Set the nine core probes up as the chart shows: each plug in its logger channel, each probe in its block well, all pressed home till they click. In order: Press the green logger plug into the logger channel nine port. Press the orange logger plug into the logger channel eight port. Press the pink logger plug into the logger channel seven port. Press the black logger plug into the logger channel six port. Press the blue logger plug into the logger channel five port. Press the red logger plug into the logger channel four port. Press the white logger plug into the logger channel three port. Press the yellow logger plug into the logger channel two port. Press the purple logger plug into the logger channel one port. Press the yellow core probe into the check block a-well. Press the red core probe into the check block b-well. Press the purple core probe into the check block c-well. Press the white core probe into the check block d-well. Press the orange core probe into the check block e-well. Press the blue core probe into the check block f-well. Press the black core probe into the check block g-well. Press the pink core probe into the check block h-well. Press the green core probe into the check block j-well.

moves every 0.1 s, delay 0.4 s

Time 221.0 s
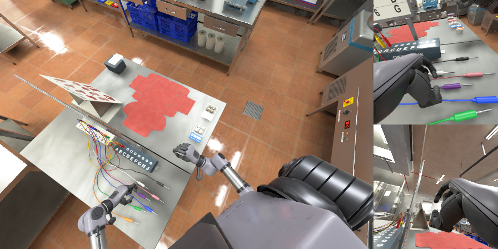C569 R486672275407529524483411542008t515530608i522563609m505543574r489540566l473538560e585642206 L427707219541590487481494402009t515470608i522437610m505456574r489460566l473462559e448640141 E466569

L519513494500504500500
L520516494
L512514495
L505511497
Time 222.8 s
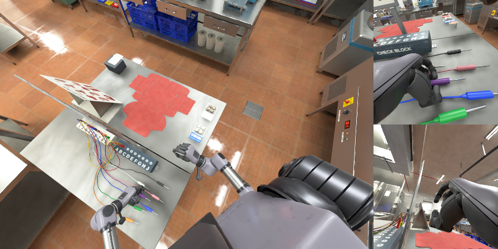C569 R486672275407529524483411542008t515530608i522563609m505543574r489540566l473538560e585643206 L435717216540590485478494403006t516469608i522439610m505456574r489460566l473462559e456643143 E466569

Lt503476487i498522484m500500497
Lt503481490i498517488m500500497r500500497
L500498501i499517489m500500497r500500497l500500498
L499495501t506480489i499518487m500500497l500500498
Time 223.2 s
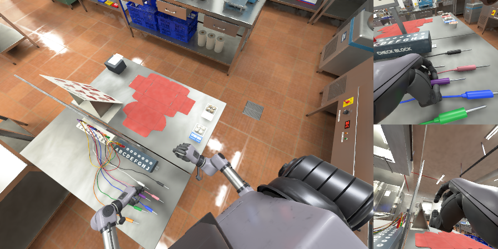C569 R486672275407529524483411542008t515530608i522563609m505543574r489540566l473538560e585643206 L435717216540590486478494403004t516467608i522442610m505456574r489460566l473462559e456643143 E466569

L496489503t506480490i499518488m500500497r500500497l500500498
L494482506t505485493i499514492m500500497l500499498
L491473513501501501500t505489496i499511495m500500497r500499497l500499498
L488467519503501502500m500500497r500499497l500499498
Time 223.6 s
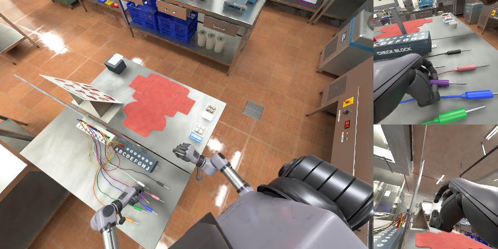C569 R486672275407529524483411542008t515530608i522563609m505543574r489540566l473538560e585643206 L435716216540590486478494403000t512465607i522445608m505456570r489460562l473462556e456643143 E466569

L485464527507503507500t505489495m500500497l500499498
L484462534512505512500m500499498r500499498
L484465537516506514500
L485469538518507516500m500499499r500499499l500499499
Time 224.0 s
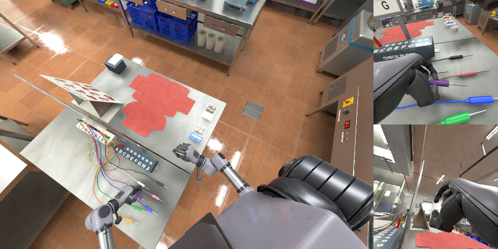C569 R486672275407529524483411542008t515530608i522563609m505543574r489540566l473538560e585642206 L432709219539591486477495403000t512465608i522445609m505456566r488459559l473462553e453642142 E466569

L486474536518507517500t505486493i499513492r500499500
L488478535518507516500t505483491i499515490
L488481534519507516500t506481489i499517488
L489483533519507517500t506479488i499519487
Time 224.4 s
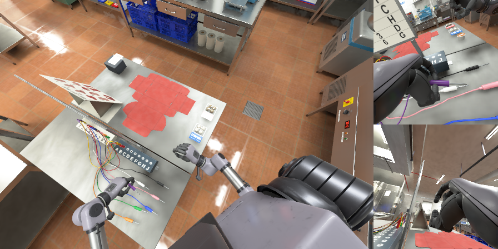C569 R486672275407529524483411542008t515530608i522563609m505543574r489540566l473538560e585643206 L425693233524597499471506404000t513466608i522445610m505456563r488458556l472461551e448641144 E466569

L490486532518506517500t507477487i499520485
L491489531518506517500t507476486i498521484
L491491530518507517500
L491492529519507517500t507479488i498519486
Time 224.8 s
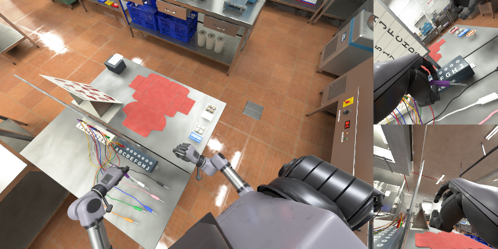C569 R486672275407529524483411542008t515530608i522563609m505543574r489540566l473538560e585643206 L418683250501597524457522412000t512465608i522445609m505455563r488457556l472460550e449644150 E466569

L493495527519507517500t507483491i499516489
L493497526518507517500t507488494i499512492m500499499r500499499
L494500525518507517500t507486493i499514491m500500499
L494502525518507517500t506489495i499511494
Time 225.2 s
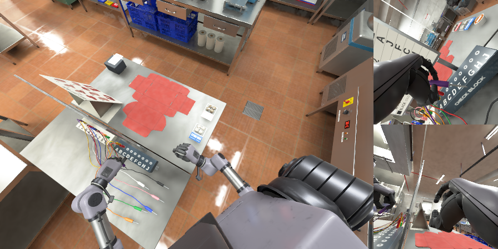C569 R486672275407529524483411542008t515530608i522563609m505543574r489540566l473538560e585642206 L413678264482585549442531425000t511464608i522445609m505455563r488457556l472460550e451647157 E466569

L496505519515506514500t506487494i499512493r500501500
L497507515512505511500t506488494i499511493
L498509511507503507500t505488494m500500501
L498510509503501503500r500500501
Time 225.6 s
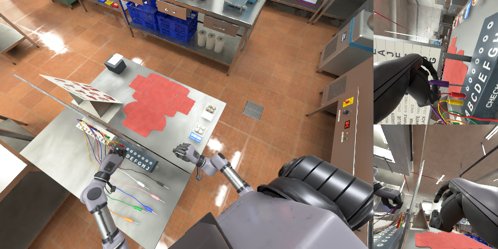C569 R486672275407529524483411542008t515530608i522563609m505543574r489540566l473538560e585642206 L409675276469562572427533441000t512465608i522445609m505454562r488456555l472460550e452648163 E466569

L499509505
L500505501
L500502500
L500501500
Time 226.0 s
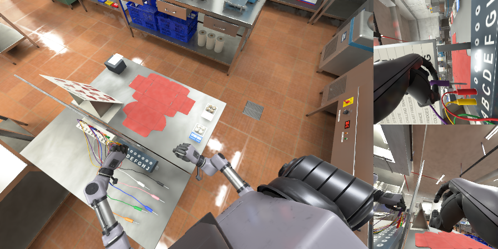C569 R486672275407529524483411542008t515530608i522563609m505543574r489540566l473538560e585642206 L408677284466543584418530451001t513466609i522445610m505455562r488457555l472460550e450648169 E466569

hold
hold
L500502499501500497500
L501503499502500495500
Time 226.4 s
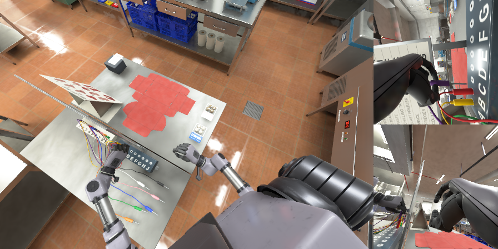C569 R486672275407529524483411542008t515530608i522563609m505543574r489540566l473538560e585642206 L408680285466542584418530452001t513466609i522445610m505455562r488457556l472460550e450649171 E466569

L500503499503500494500
L500503499503500494500
L500504500
L500504500501500499500
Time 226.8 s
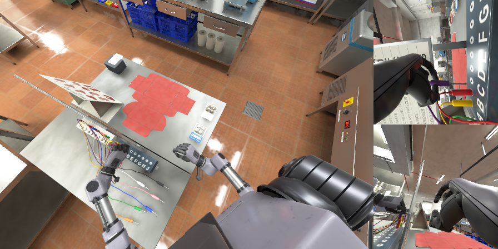C569 R486672275407529524483411542008t515530608i522563609m505543574r489540566l473538560e585643206 L408680285467542584418531452001t513466609i522445610m505455563r488457556l472460550e450648171 E466569

hold
hold
hold
hold
